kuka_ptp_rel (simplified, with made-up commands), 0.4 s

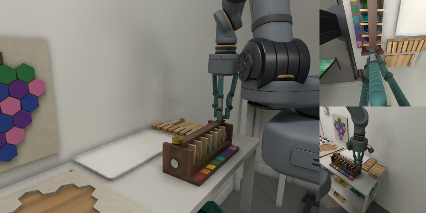R joints -48 96 11 129 -12 46 169, 345 -80 109, 1 -1 -100, 75 67 0, 25. Torso joints 746. Base. Camera 53 609 308, 61 -76 -23, -78 -63 0

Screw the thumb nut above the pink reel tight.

PTP_REL {A1 0.00, A2 -0.03, A3 0.01, A4 -0.01, A5 -0.02, A6 0.01, A7 0.34}
GRIP(40.4)
